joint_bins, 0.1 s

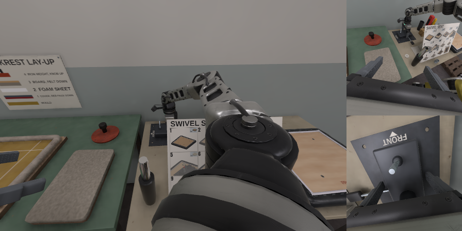R joints 83 73 -120 52 -67 61 -57, 372 -631 772, 0 0 -100, 50 -86 0, 110. L joints 116 25 -114 104 -26 28 -53, 399 -94 1057, -6 -81 -58, -100 7 0, 110. Torso joints 386. Base. Head -64 33. Camera 79 -80 1279, 37 -75 -55, -90 -44 0

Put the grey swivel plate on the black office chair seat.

127 128 128 127 129 128 127 255 128 128 128 128 128 128 128 255 128 128 128 128 128 128
